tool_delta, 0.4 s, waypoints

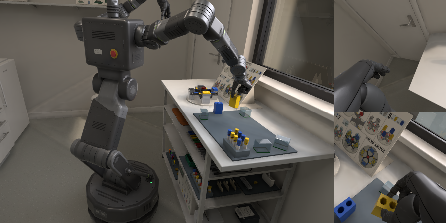R 388 386 1112, -14 96 23, 85 0 53, 13, tips 15 27 124, 16 66 125, 7 44 68, -10 40 61, -21 39 55. L -12 28 1660, 0 100 0, -41 0 -91, 96, tips 15 12 123, 21 -106 124, 4 -106 125, -13 -107 122, -28 -104 102. Base. Camera 1367, 2 41 91, 100 -4 0

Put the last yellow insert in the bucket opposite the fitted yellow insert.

R627529497510501463487t501511497i501488497m500500496r500501497l500501497 L500499500500500500500 B500500500
